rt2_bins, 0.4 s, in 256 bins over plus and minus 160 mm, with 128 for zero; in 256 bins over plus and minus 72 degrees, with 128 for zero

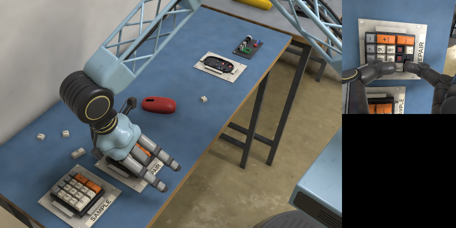R 538 392 36, -5 -28 -96, -98 -15 10, 14, tips 0 -18 154, 30 124 157, 0 19 160, -30 123 158. Base. Camera 83 747 780, 47 -52 -71, -74 -67 1

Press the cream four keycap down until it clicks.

0 128 127 133 128 128 128 214 128 123 130 128 128 128 128 128 128 128 128 128 128 128 128
